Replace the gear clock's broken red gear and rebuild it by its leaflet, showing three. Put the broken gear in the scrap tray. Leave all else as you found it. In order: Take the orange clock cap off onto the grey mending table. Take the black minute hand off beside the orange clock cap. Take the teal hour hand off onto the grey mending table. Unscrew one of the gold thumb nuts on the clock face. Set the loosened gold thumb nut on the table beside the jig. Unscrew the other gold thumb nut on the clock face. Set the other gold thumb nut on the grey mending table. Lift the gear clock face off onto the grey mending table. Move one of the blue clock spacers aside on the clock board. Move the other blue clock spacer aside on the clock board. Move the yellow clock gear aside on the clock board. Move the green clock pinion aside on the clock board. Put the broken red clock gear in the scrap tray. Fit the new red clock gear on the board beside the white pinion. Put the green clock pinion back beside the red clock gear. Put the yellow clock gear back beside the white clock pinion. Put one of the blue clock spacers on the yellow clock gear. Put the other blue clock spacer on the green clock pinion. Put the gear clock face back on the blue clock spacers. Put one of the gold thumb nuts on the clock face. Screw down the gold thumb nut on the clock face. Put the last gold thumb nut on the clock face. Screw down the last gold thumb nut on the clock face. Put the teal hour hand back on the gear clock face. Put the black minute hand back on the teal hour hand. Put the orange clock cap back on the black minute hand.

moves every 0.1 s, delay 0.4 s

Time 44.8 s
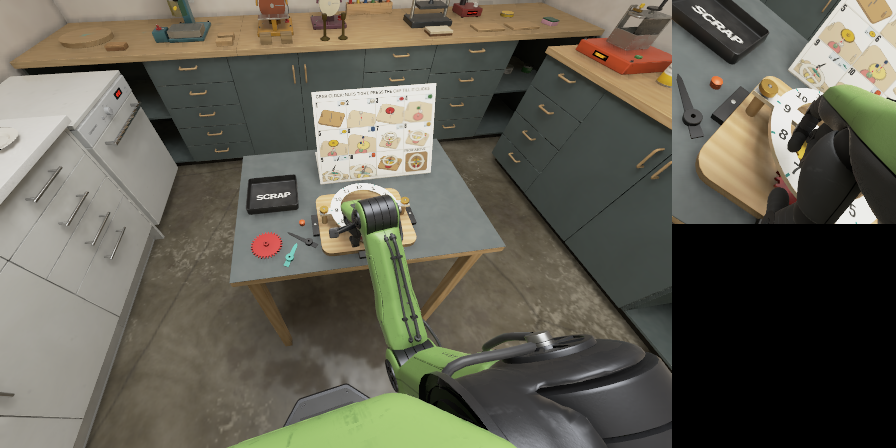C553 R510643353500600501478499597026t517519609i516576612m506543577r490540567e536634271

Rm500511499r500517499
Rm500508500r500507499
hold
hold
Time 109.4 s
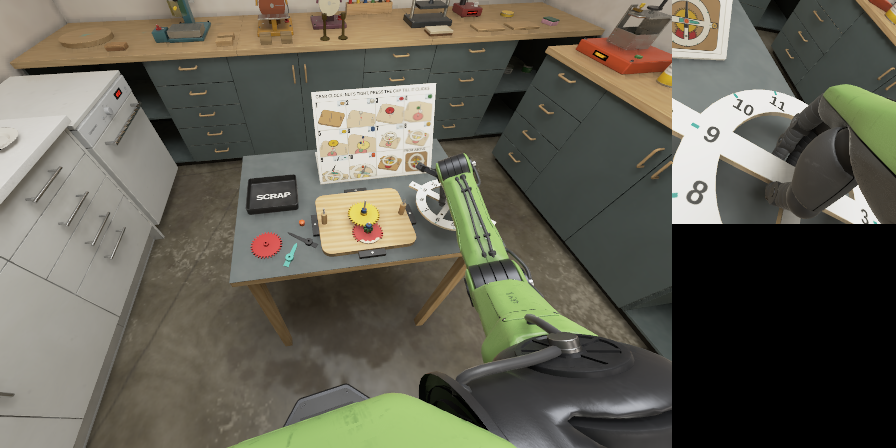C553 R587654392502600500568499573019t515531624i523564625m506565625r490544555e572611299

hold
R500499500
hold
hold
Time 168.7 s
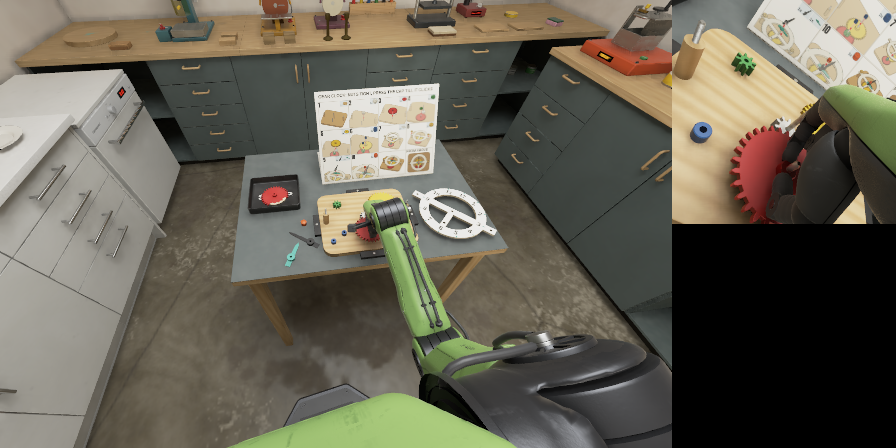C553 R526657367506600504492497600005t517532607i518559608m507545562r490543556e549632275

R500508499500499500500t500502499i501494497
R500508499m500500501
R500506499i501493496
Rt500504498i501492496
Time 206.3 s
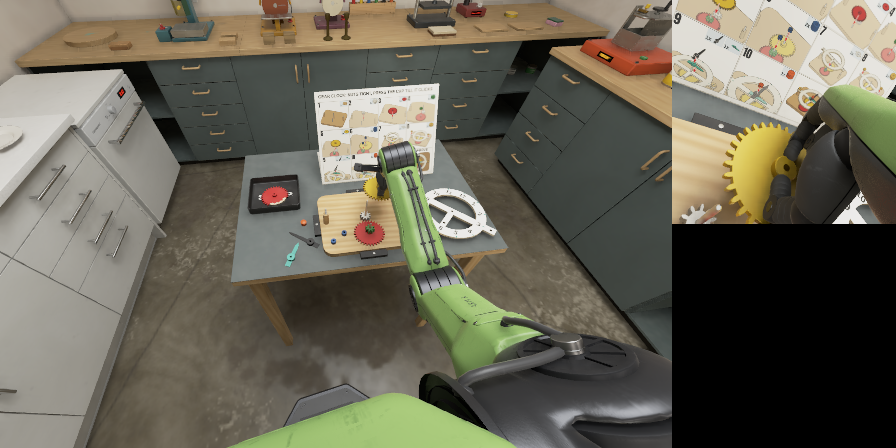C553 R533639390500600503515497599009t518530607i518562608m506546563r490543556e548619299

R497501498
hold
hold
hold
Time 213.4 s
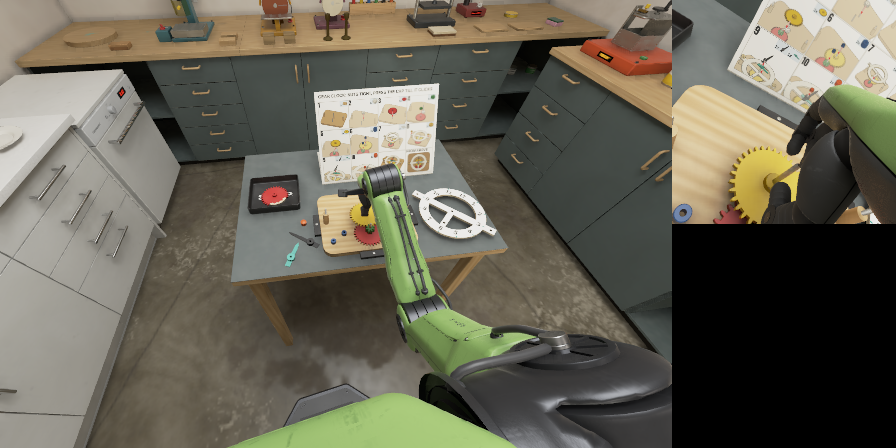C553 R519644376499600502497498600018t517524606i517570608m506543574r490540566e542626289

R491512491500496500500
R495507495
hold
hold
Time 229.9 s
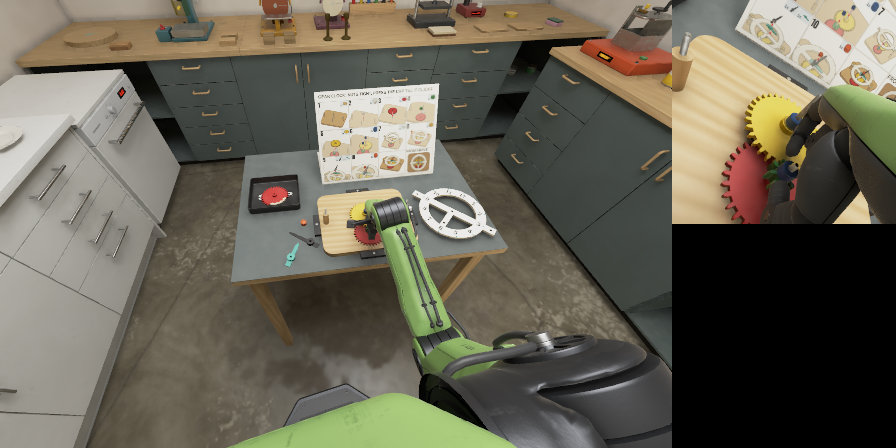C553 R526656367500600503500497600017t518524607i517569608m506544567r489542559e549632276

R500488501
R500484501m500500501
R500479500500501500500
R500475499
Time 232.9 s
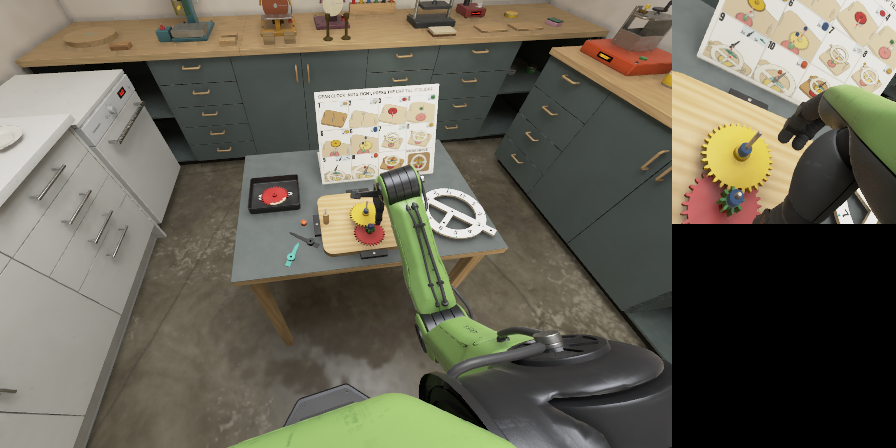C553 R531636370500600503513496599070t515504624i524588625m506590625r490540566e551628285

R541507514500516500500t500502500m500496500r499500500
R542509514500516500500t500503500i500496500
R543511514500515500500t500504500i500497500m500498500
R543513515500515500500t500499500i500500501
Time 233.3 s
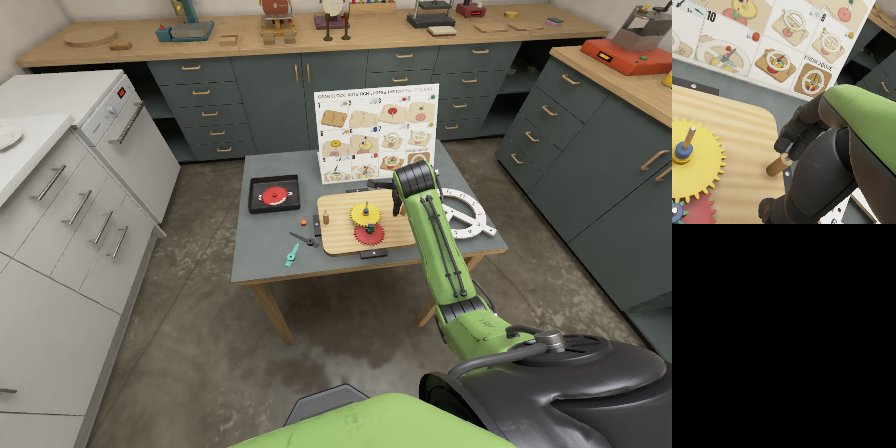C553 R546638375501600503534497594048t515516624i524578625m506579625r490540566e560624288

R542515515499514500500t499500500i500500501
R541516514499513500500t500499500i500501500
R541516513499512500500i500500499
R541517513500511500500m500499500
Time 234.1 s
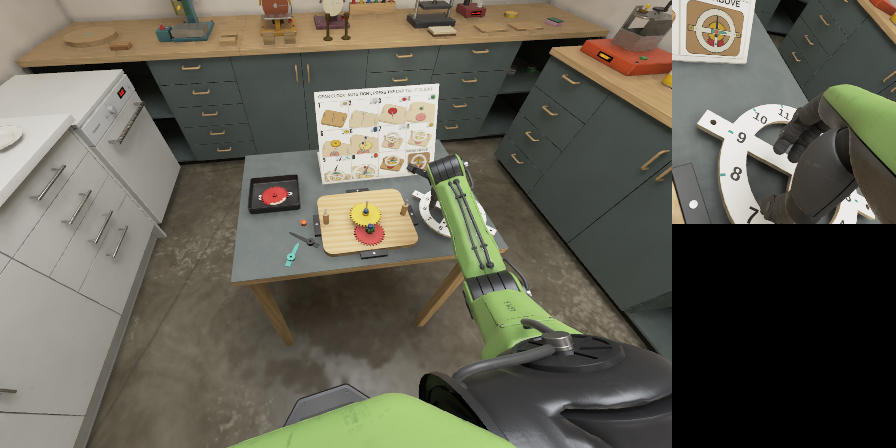C553 R580650387500600500569500573041t515519624i524575625m506575625r490540566e572615295

R504508500
hold
R500500499500500500500
hold
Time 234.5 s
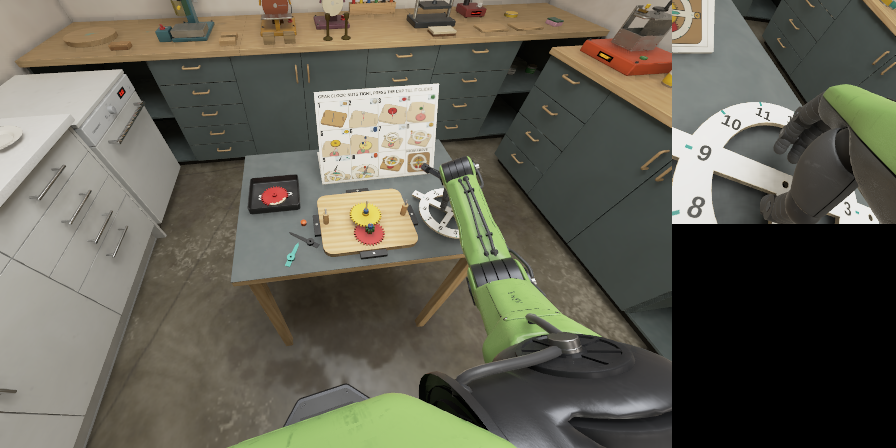C553 R591656391500600500574500567040t515519624i524575625m506574625r490540566e573611300

R500500500
hold
R500502500500499500500
R499508500500498500500
R499512499500497500500t500505500i500496500m500496500
R500511500
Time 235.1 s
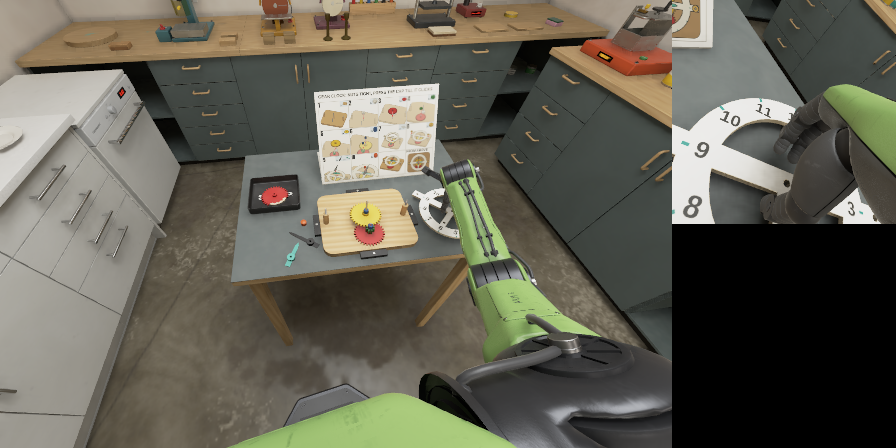C553 R591658391500600500574500567040t515519624i524575625m506574625r490540566e573611300

R500508500500499500500i500496500m500496500
R499504500500499500500t500504500i500496500m500496500
R499501500t500504500i500496500m500496500
Ri500496500m500501500
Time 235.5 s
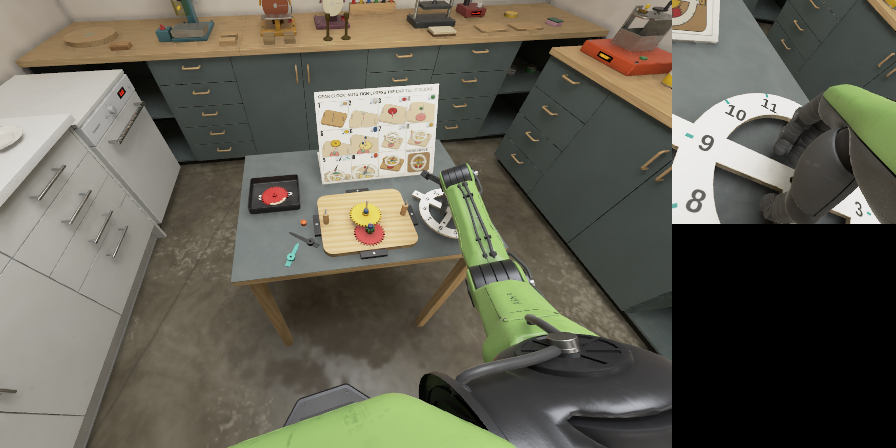C553 R591661391500600500572500569036t515522624i524573625m506572625r490540566e573611299

Rt500504500i500496500
Rt500504500i500496500m500502500
Rt500504500i500496500
Rt500499500i499500500
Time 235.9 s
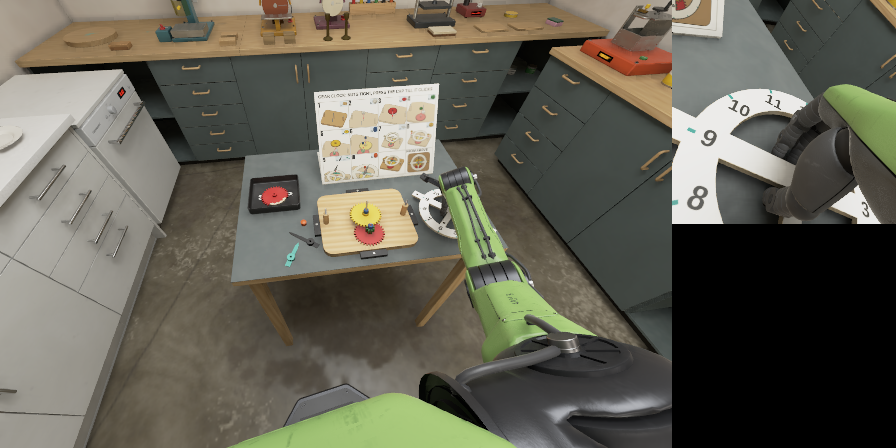C553 R591663391500600500572500570027t515527624i524568625m506568625r489540566e573612299

Rt501509498i499495499m500495499r501500499
Rt502520493i498490497m500490497r501500497
Rt503527489i498486495m500487495
Rm500490496r500500497
Rt503525490i498484495m499488496r500500497
hold
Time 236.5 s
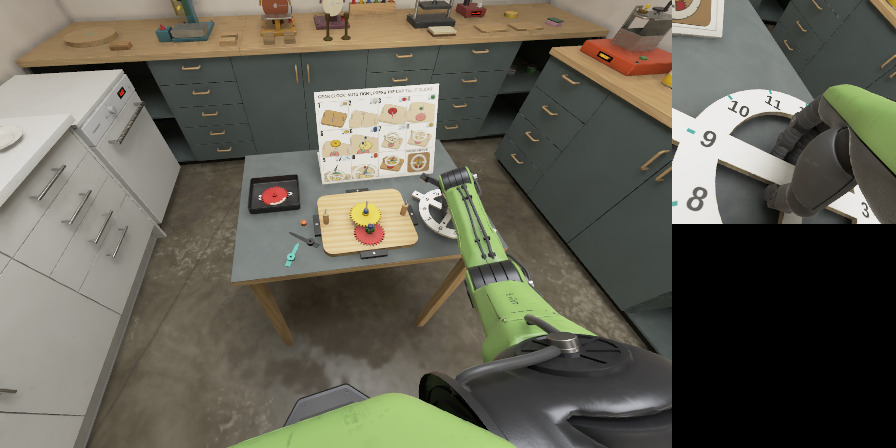C553 R591663391500600500572500570023t515529624i523565625m506569625r490540566e573612299

Rr500500497
Rr500500497
hold
Rr500501498
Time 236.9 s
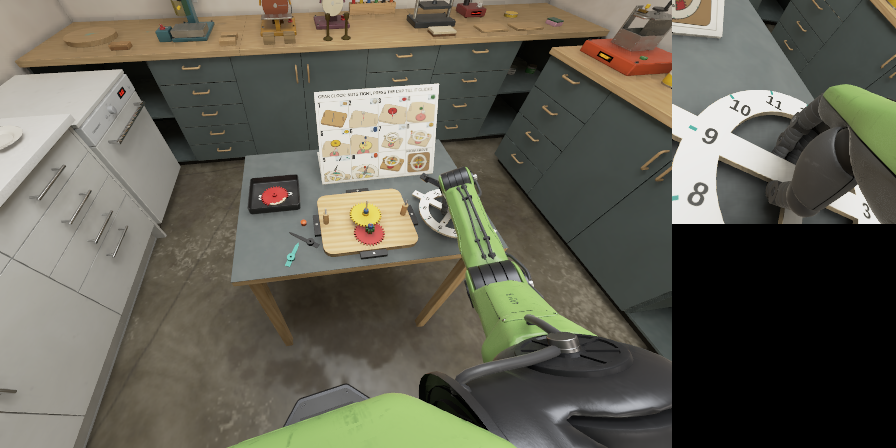C553 R591663391500600500572500570019t515532623i523565625m506567624r490540562e572612299

hold
R500498500
R500496500r499501499
R500494500499499499500
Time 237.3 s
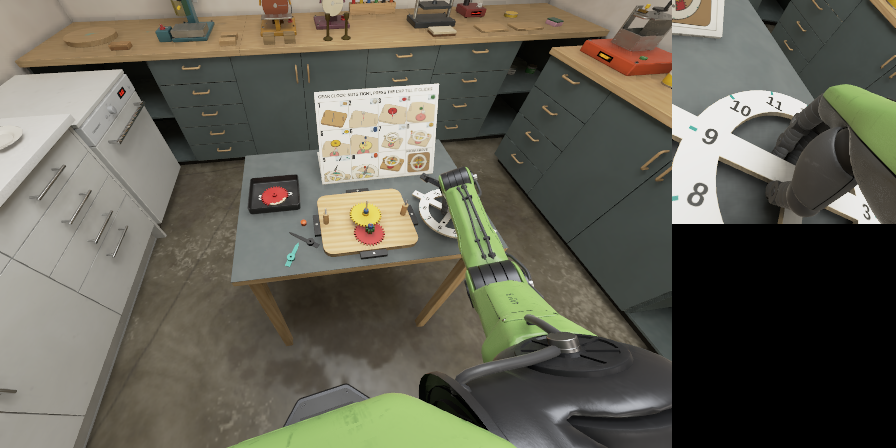C553 R591663391500600500572500570019t515532624i523564626m506567625r490541558e573612299

R499493500
R499494500t502525490r500501499
hold
R500498500
hold
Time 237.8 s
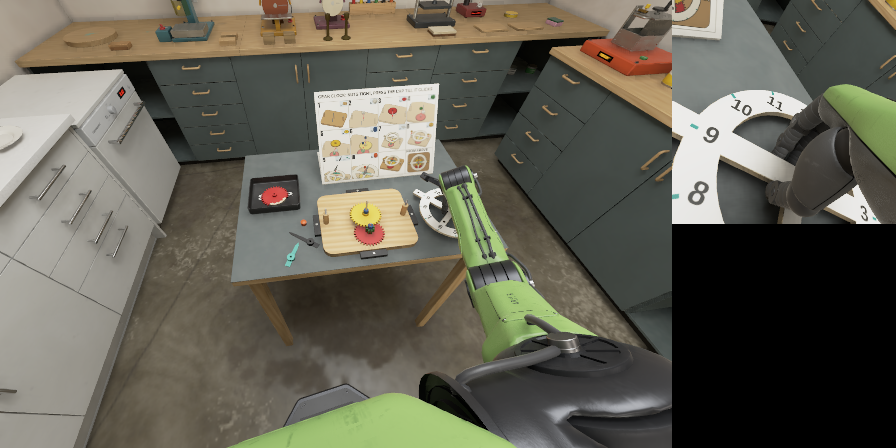C553 R591662391501600499571500570019t515532624i523564626m506567625r490542557e573611299

hold
hold
hold
hold
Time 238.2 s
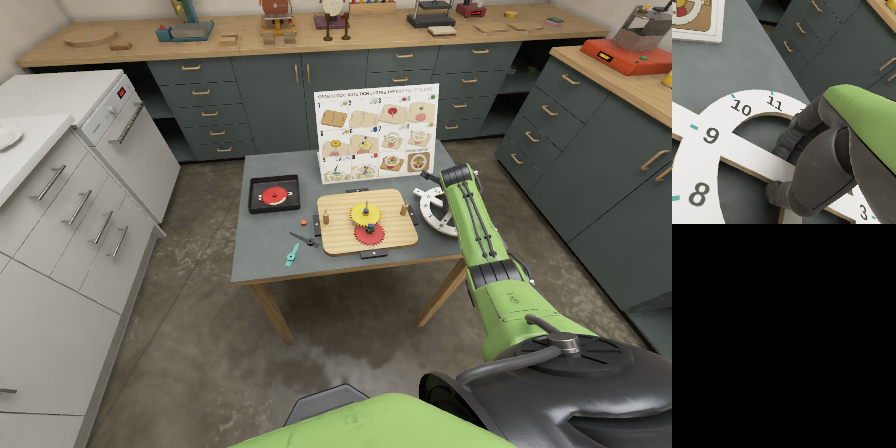C553 R591660391501600499571500570019t515532624i523564626m506567625r490543556e573611299

hold
R499493499
R496486499500501500500
R491477498
R486471498
R478467497499497499500
R470466496500494499500
R461472494500489499500
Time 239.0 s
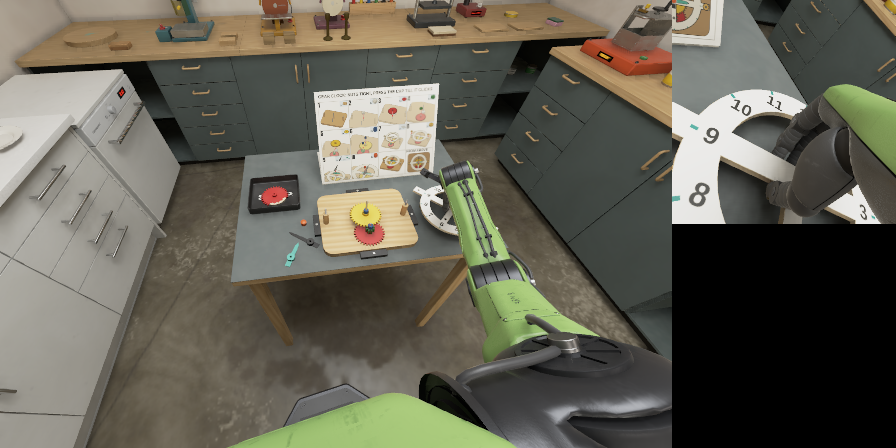C553 R590658391501600499571500570019t515532624i523564626m506567625r490543556e573611299

R456480493500486499500
R454487494500483499500
R454491495500483499500
R455494494500483499500
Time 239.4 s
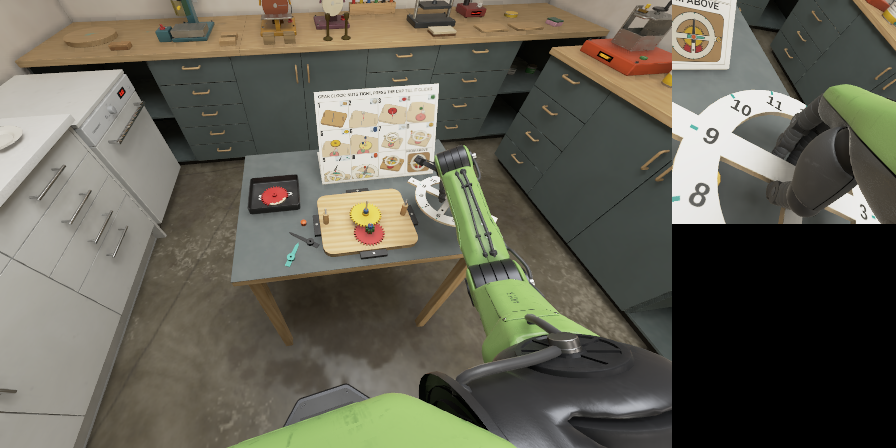C553 R582645390502600499569499573019t515532624i523564626m506567625r490543556e572611299

R455495494500482499500
R454496494500482500500
R453496494501483500500
R453496494500483500500
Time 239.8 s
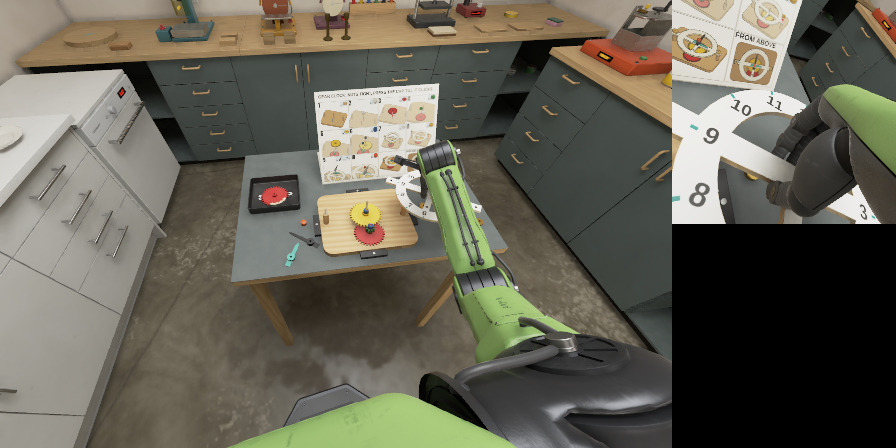C553 R564638387503600500551498586019t515532624i523564626m506567625r490543556e567616298

R453497494500482500500
R453497494500483500500
R455498494500484501500
R462500495500487500500
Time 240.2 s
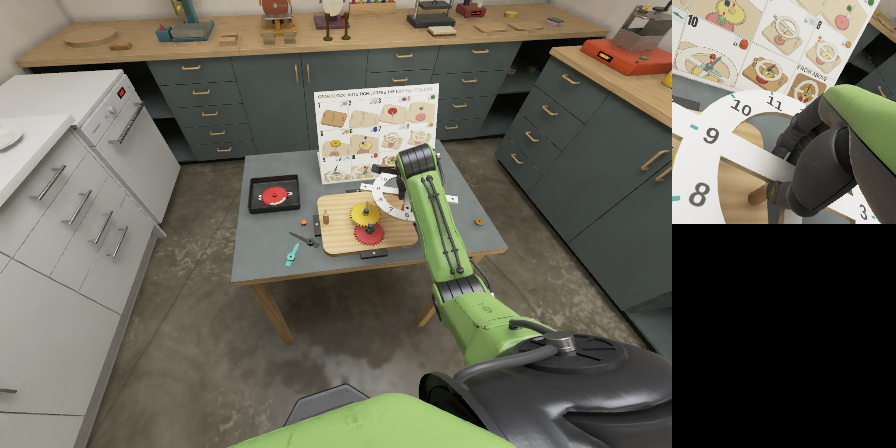C553 R546637385504600502528497596019t515532624i523564626m506567625r490543556e558620296

R471504496500489500500
R483507497500494500500
R493509498
R498507499
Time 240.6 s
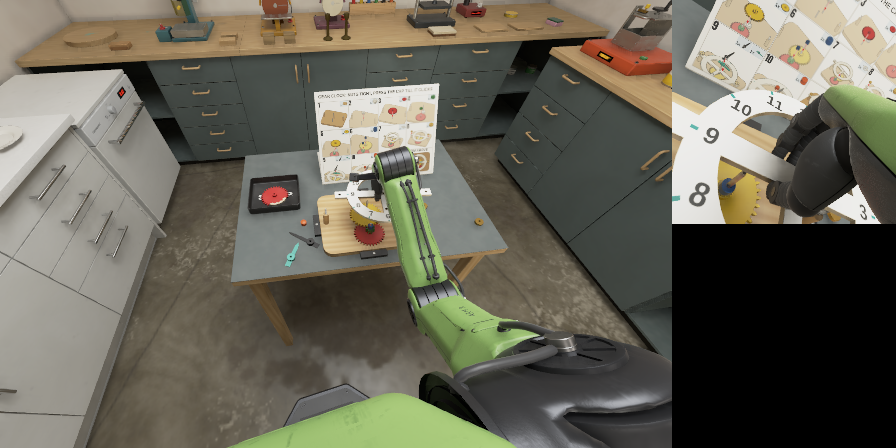C553 R528636382503600503504497600019t515532624i523564626m506567625r490543556e546623295

R499503500500500500500
hold
hold
R500495500
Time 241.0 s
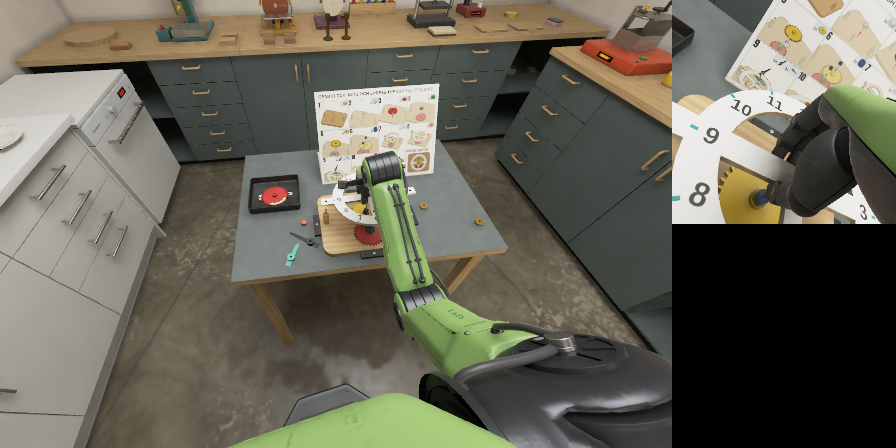C553 R520638381503600503494497600019t515532624i523564626m506567625r490543556e541624293

R500492500
R500493500
R500497500
R500499500
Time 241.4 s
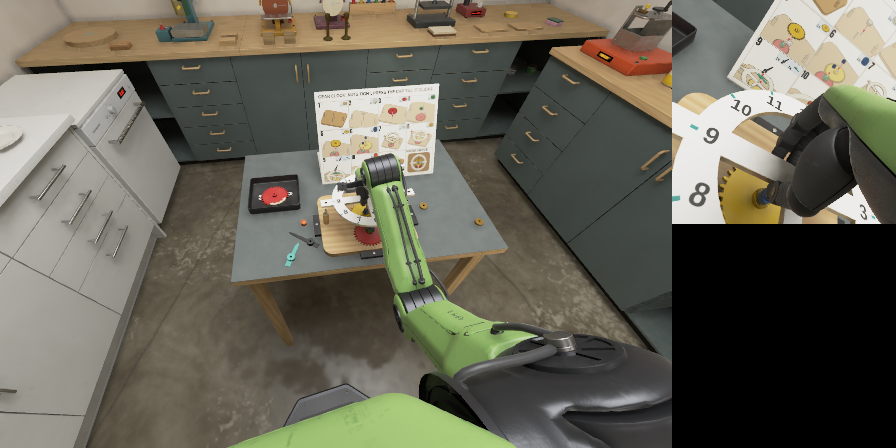C553 R520639381503600503493497600019t515532624i523564626m506567625r490543556e541624293

Rt503524491m500488495
B500500501
B500500509
B500500520
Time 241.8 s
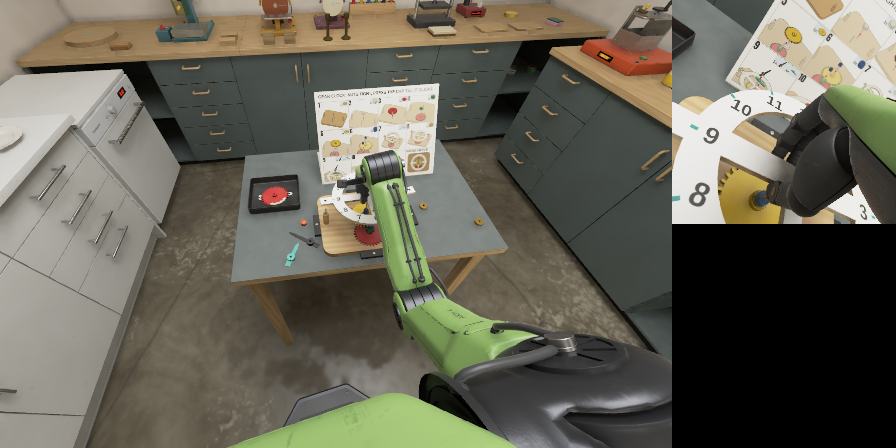C553 R519637381503600503494497600019t515532624i523564626m506567625r490543556e541624294

B500500525
B500500517
hold
hold
hold
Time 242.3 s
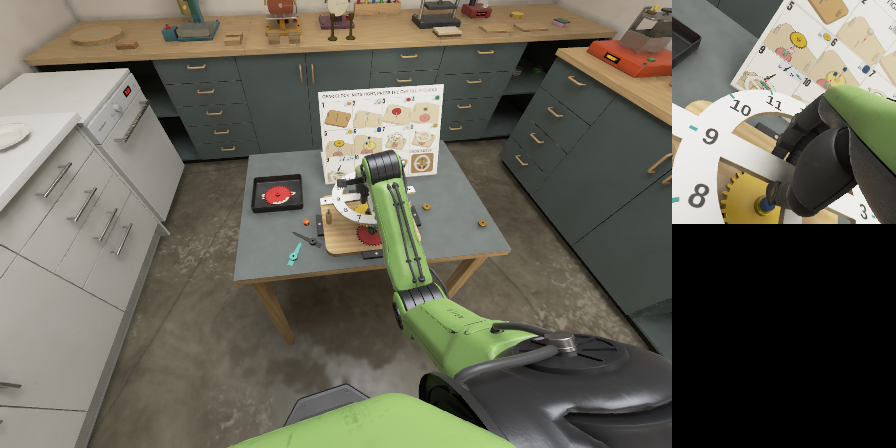C553 R519637381503600503494497600019t515532624i523564625m506567625r490543556e540624294

hold
hold
R505498499500502500500
R513497498500504500500
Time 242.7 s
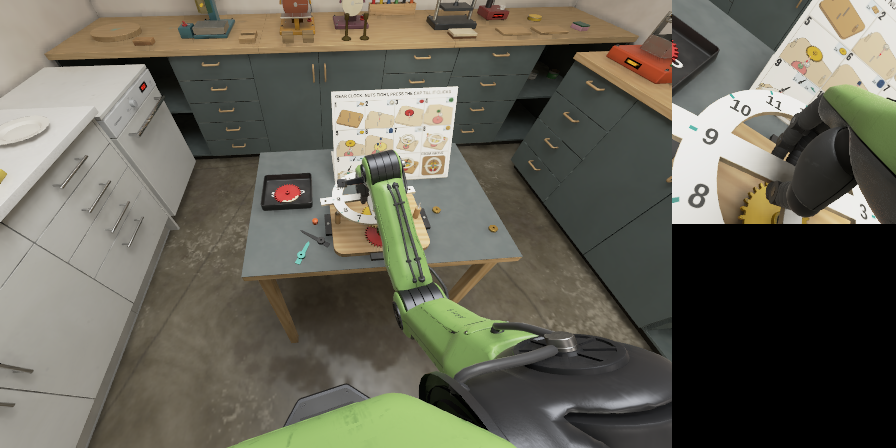C553 R520637381503600503494497600019t515532624i523564625m506567625r490543556e541624294

R520498497500507500500
R522501497500507500500
R515505498500505499500
R507508499
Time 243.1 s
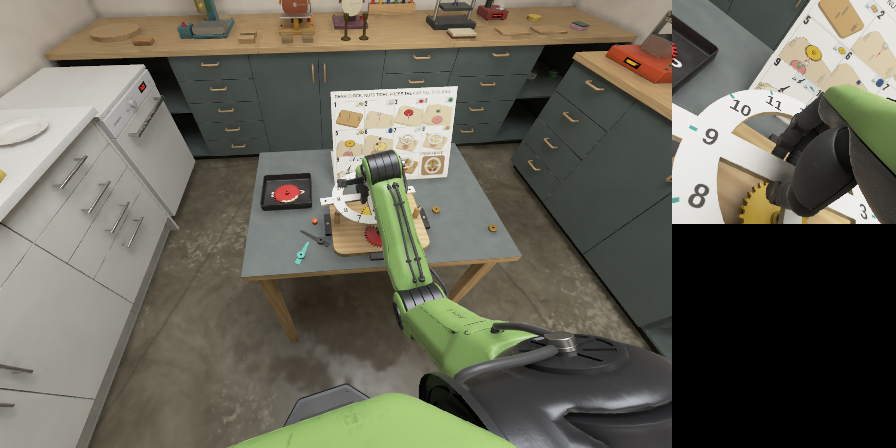C553 R520637381503600503495497600019t515532624i523564625m506567625r490543556e541624294

R501506500
hold
hold
hold
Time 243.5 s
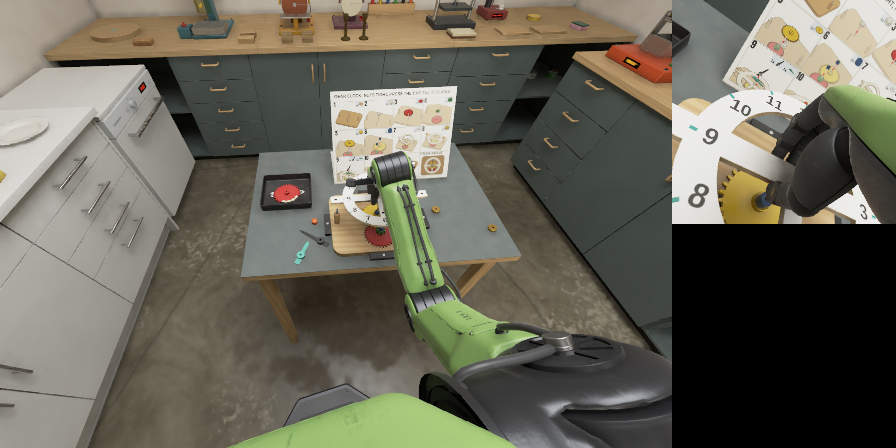C553 R527637380504600503503497600019t515532624i523564625m506567625r490543556e546624293

hold
hold
R499499501
hold
R500499500500500500500
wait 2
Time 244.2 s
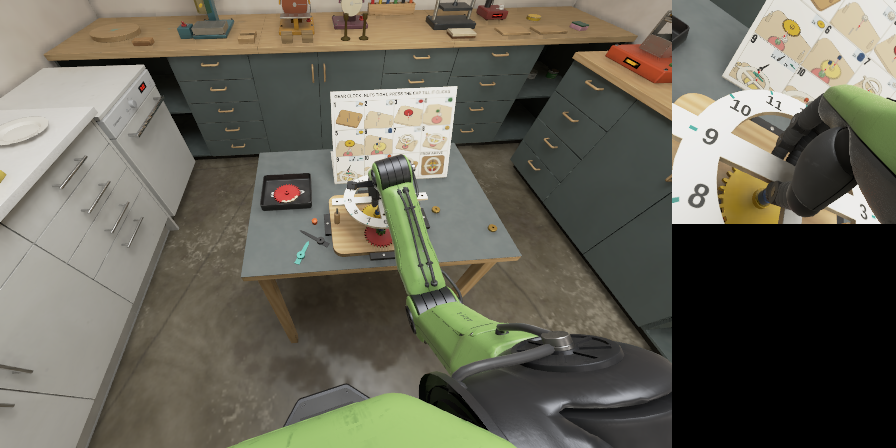C553 R528639380504600502503497600019t515532624i523564625m506567625r490543556e547624292

R500502500
R501504500499501500500
R501505499
R500505500
R500505500
R500504500
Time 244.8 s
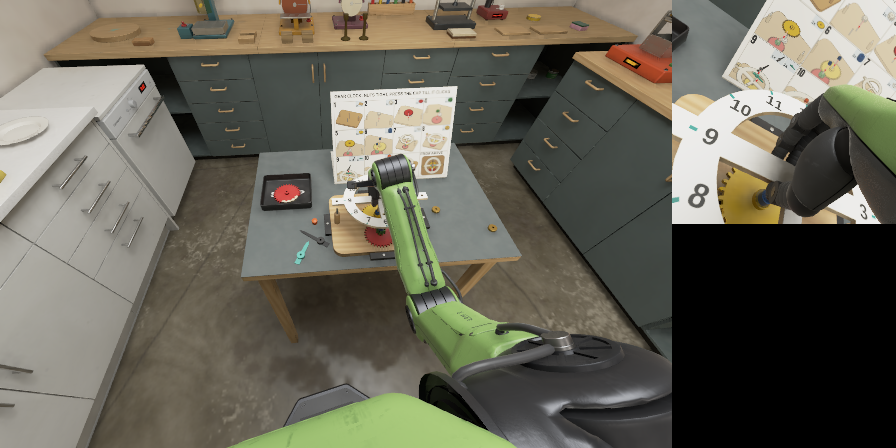C553 R528639380504600503503497600019t515532624i523564625m506567625r490543556e547624292

R500502499
hold
hold
hold
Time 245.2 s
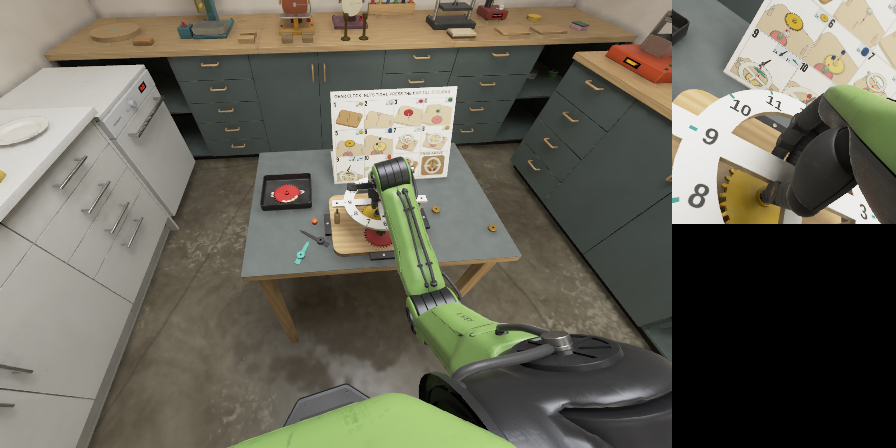C553 R528642380503600501504498600019t515532624i523564625m506567625r490543556e547625292

R499504500500499500500
R499508500
R500511499
R500509500
R500505500
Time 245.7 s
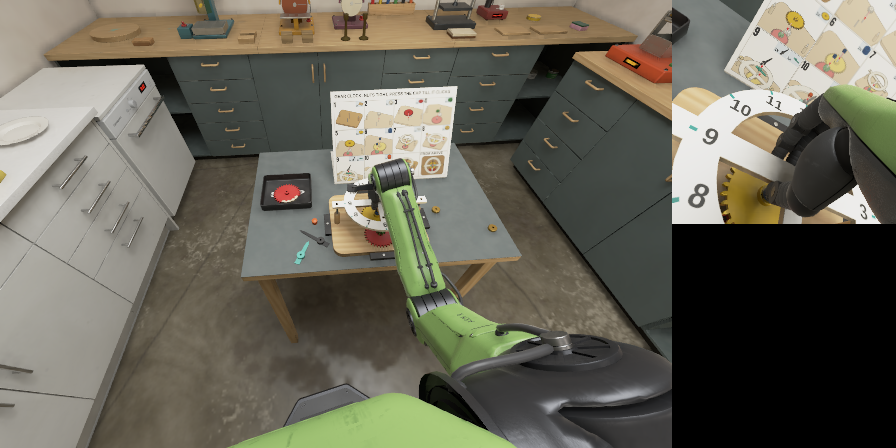C553 R528642380503600502504498600019t515532624i523564625m506567625r490543556e547625292

hold
hold
R500502500
R500505500
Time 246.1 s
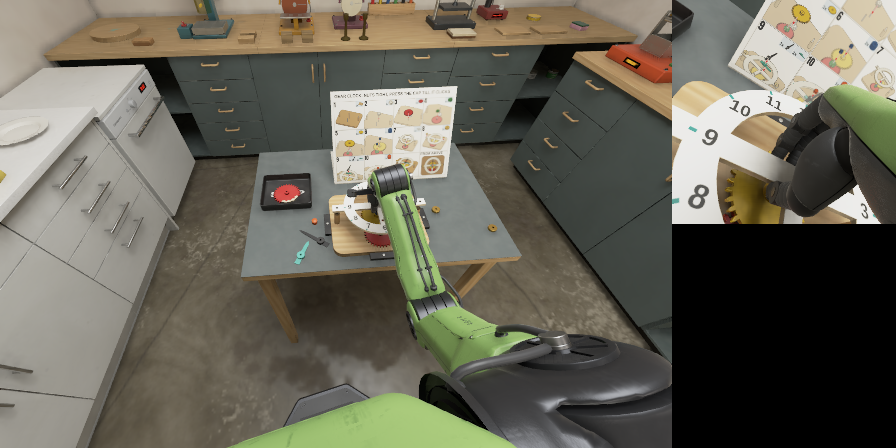C553 R528646380503600501503498600019t515532624i523564625m506566625r490543556e547626290

R500507499
R500507499501499500500
R500507500
R500506500
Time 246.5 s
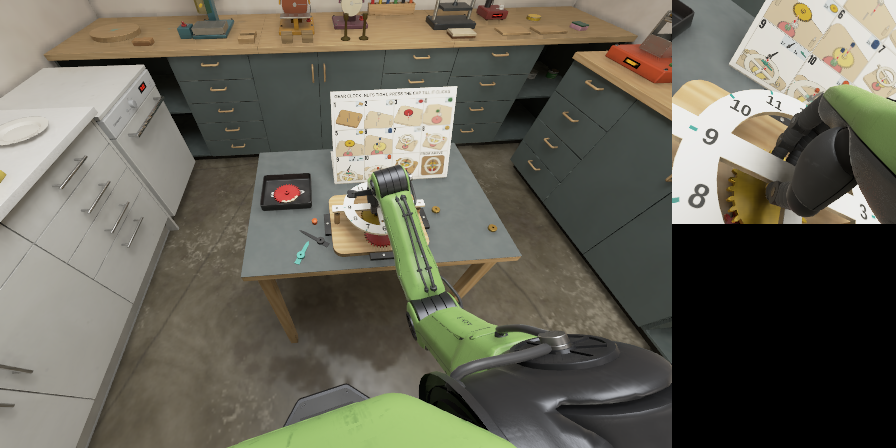C553 R528647380503600502503498600019t515532624i523564625m506566625r490543556e547626290

hold
hold
hold
hold
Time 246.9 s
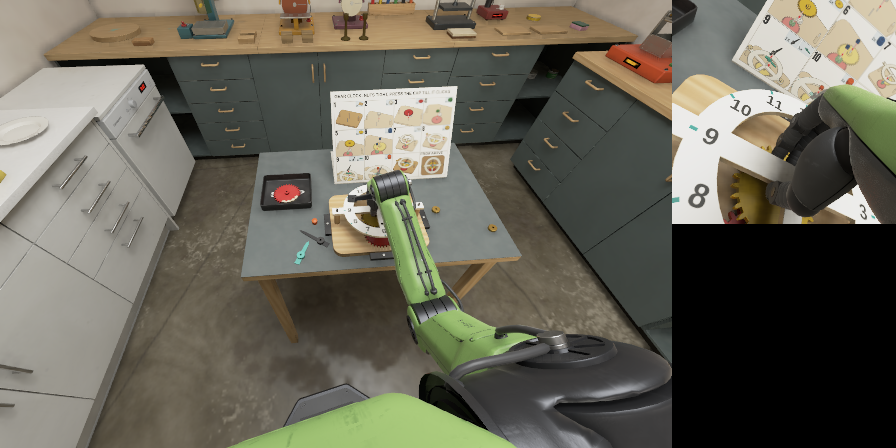C553 R528650380503600502502498600019t515532624i523564625m506566625r490543556e547627288

Rt503518494i499488496m499491497
Rt501506499i500496499m500497499
Rt500499500i500501500m500501500
Rt500498500i499502500m500502500
Rt500497500i499503500m500503500
R500501500t500496500i500504500m500504500
Rt500490500i500509500m500509500r500498504
Ri501508500m500506500r500499505
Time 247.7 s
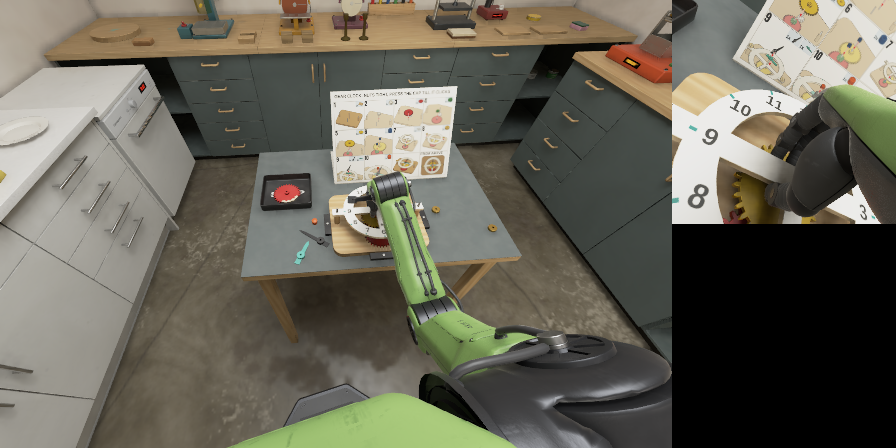C553 R528651380503600502502498600022t515530624i524565626m506568625r490543556e547627288

Rt500493500m500503500r500500506
Rr500499506
R500499500
R500495500r500498503
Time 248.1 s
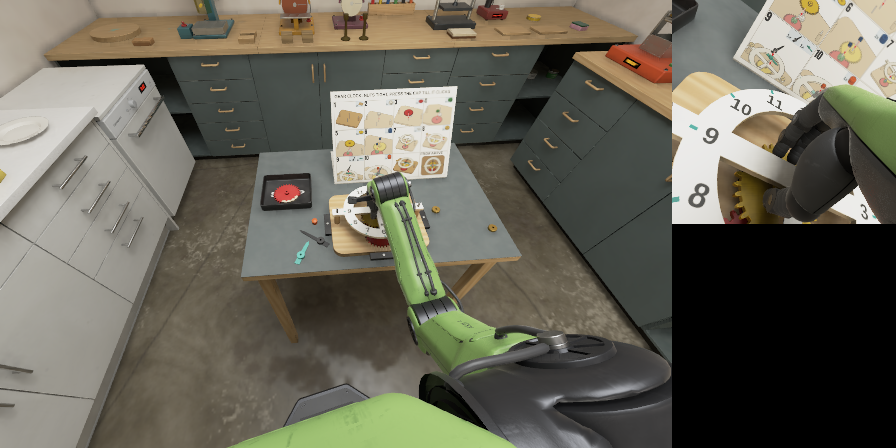C553 R528651380503600502502498600036t515523624i523572626m506575625r490542558e547627288

R500490500500501500500
R500485500r500500501
R500481499
R499477500500501500500
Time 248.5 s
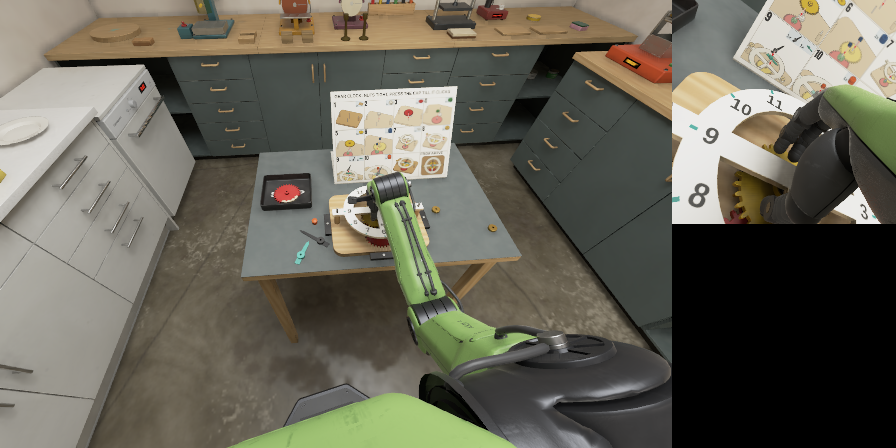C553 R528651380503600502502498600043t515518624i524576626m506576625r490541565e547627288

R499475500
R500478500500501500500
R500484500499501500500
R500491500
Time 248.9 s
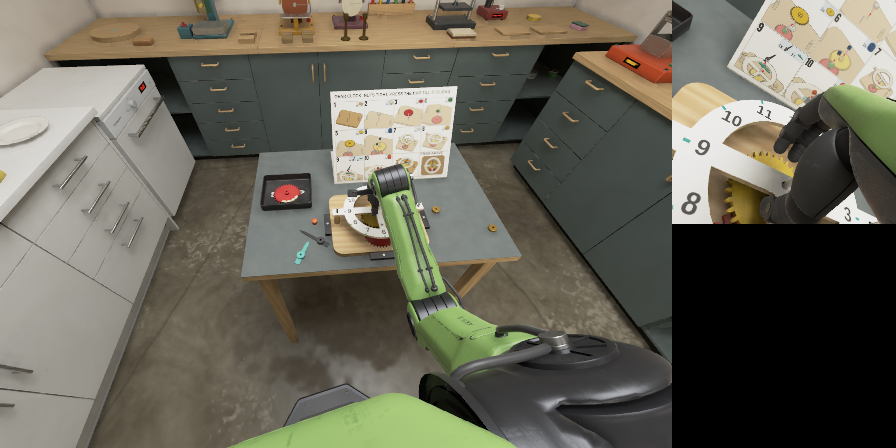C553 R528644380503600502503497600043t515518624i524576626m506576625r490540566e547626290

hold
hold
hold
Rt500499500i500501500
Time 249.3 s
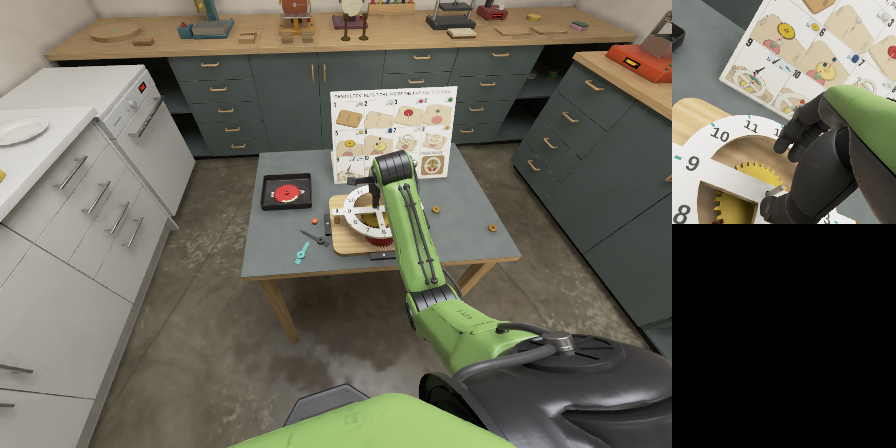C553 R528636380503600502505498600043t515518624i524576626m506576625r490540566e547624294

Rt500493501i500509501m500505501r500499505
Rt500482501i499520501m499515502r500501525
Rt500474499i498525499m498524501r498527550
Rt501477498i497521497m498525499r498555550
Rr498564529
Rr500538506
Ri500501500r500519498
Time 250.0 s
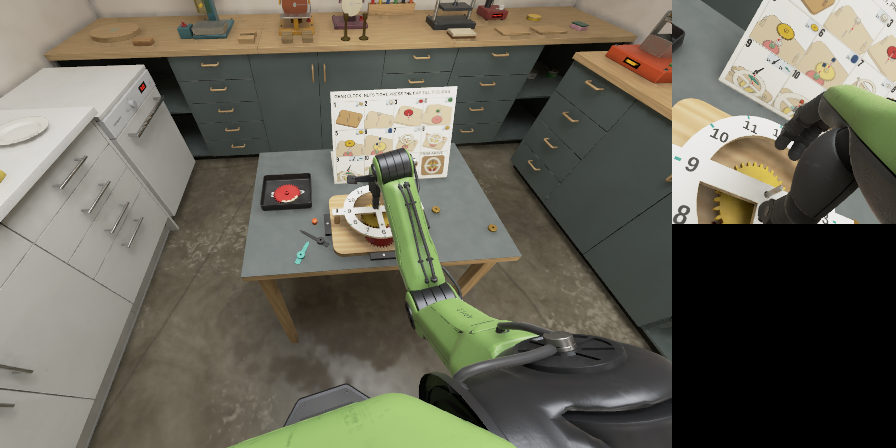C553 R528636380503600502505498600057t515511625i524585627m506581626r490538574e547623294

hold
R503499500500501500500t500507501i500487501m500491500r500494499
R508498500500503500500t500511501i500488501m500488500r500489500
R516498499500506500500t499515501i500487500m500488500r500489500
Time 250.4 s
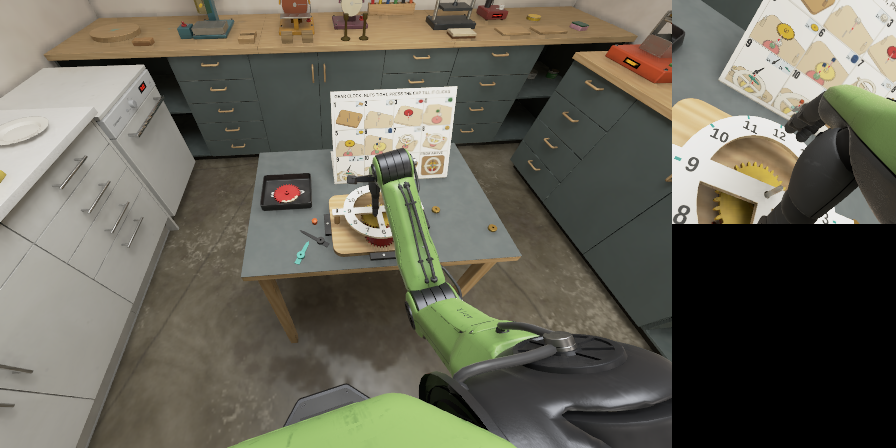C553 R528636380503600502505498600096t515488623i521606624m504606625r487600623e547623294

R524499498500509500500t499512500i500488500m500488500r500489500
R531501498500512500500t500512500i500487500m500488500r500489500
R537503497500515500500t500513500i500487500m500488500r500489500
R541505497500517500500t500511500i500495500m500489500r500489500
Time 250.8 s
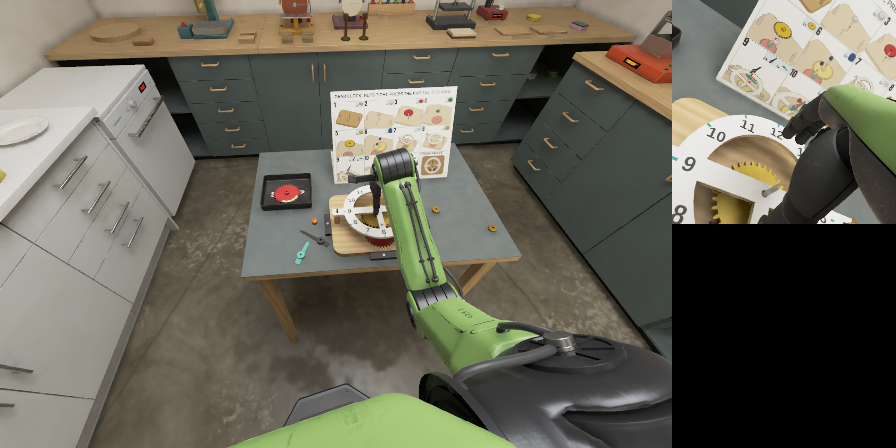C553 R529635380503600502507498600088t516494624i521595625m504599625r488598622e548623294

R542505497500517500500t500504500i500496500m500495500r500495500
R541506497500517500500t500502500i500498500m500496500r500496500
R540507496500517500500t500501500m500499500
R540508496500517500500t501511498i500493499m500496499
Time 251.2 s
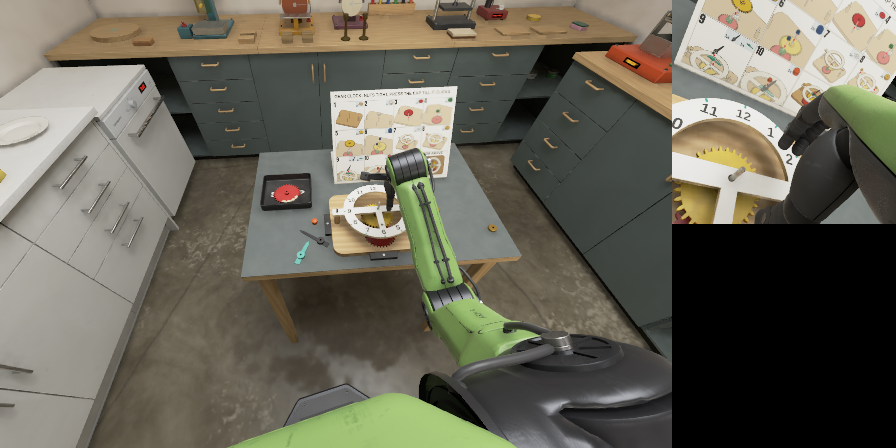C553 R541636379503600501523498597058t515510624i521581625m504584625r488585622e556622293

R539508496500517500500t500503500i500498500m500499500
R538507497500517500500t500499500i500501500
R537508497500517500500
R536509497500518500500
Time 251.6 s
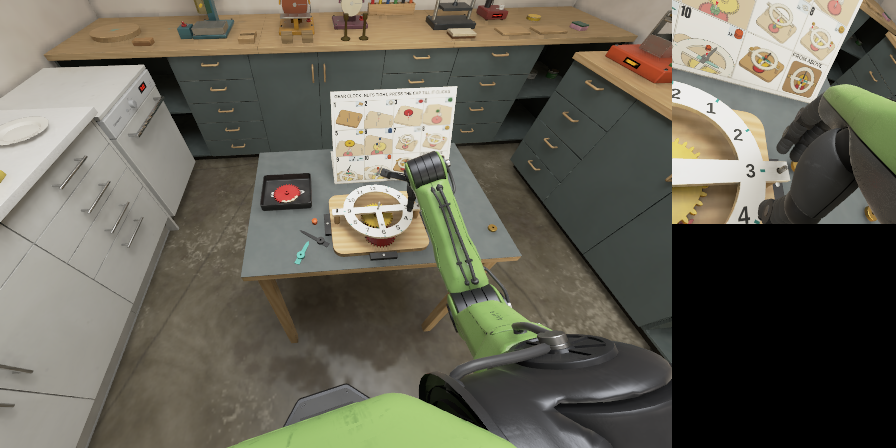C553 R558638378503600500546498589047t515516625i521577625m504577625r488578622e567620291

R535509497500518500500t500499500
R535509497500517500500
R534509497500517500500
R534509496501517500500
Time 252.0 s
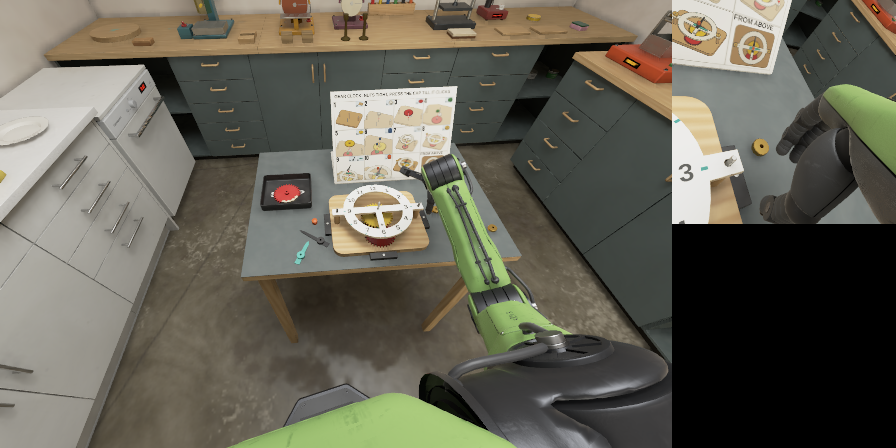C553 R573642377503600500567498575043t515518624i521576625m504576625r488578622e575617290

R534509496501517500500
R535509496500517500500
R534509497500517500500
R535509497501517500500
